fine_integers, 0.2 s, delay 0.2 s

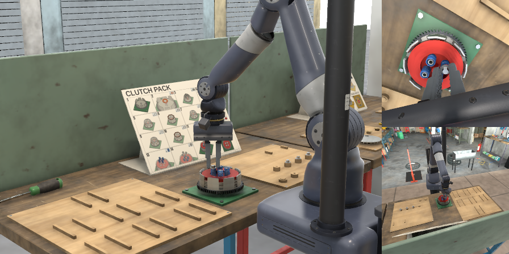R 421 90 952, 0 0 -100, 63 78 0, 15. Base. Camera -756 1048 1422, 78 -58 -23, -60 -80 -2
42057,8964,95178,10452,29601,20,1549,0,0,0

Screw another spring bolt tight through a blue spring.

42221,6508,96871,4291,31115,-2,1949,-3,9,0
